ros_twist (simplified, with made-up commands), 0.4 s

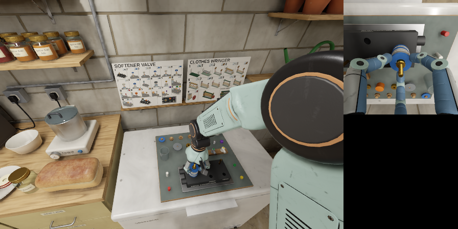R 375 43 117, 0 0 -100, 50 87 0, 38, tips 0 -27 146, 24 13 146, -23 13 147. Base. Camera 56 197 704, 77 -12 -63, -15 -99 0

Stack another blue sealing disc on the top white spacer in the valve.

twist: {linear: {x: 0.000, y: 0.000, z: -0.018}, angular: {x: 0.00, y: 0.00, z: 0.00}}
gripper: {position: 0.023}
thumb: {thumb_x: 0.000, thumb_y: 0.000, thumb_z: 0.000}
index: {index_x: 0.000, index_y: 0.000, index_z: 0.000}
middle: {middle_x: 0.000, middle_y: 0.000, middle_z: 0.000}
cmd_vel: {linear: {x: 0.000, y: 0.000}, angular: {z: 0.000}}
